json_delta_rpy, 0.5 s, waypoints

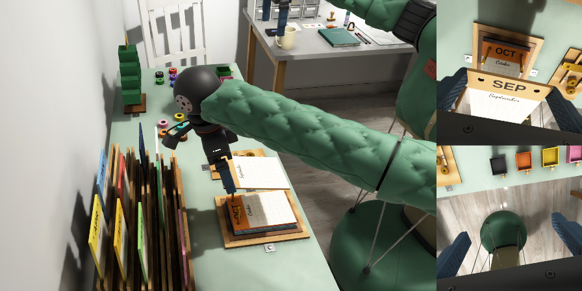R 608 -206 314, 0 0 -100, 0 -100 0, 110. L 846 188 152, -27 2 -96, -8 -100 0, 104. Camera 1006 752 684, -19 -76 -62, -97 24 1

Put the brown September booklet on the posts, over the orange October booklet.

{"right": {"position": {"x": 0.0, "y": 0.2, "z": 0.1}, "rotation": {"roll": -0.1, "pitch": 0.0, "yaw": 0.0}}, "left": {"position": {"x": -22.4, "y": 13.1, "z": -53.4}, "rotation": {"roll": 0.6, "pitch": 8.9, "yaw": 0.0}, "grip": 0.91}}
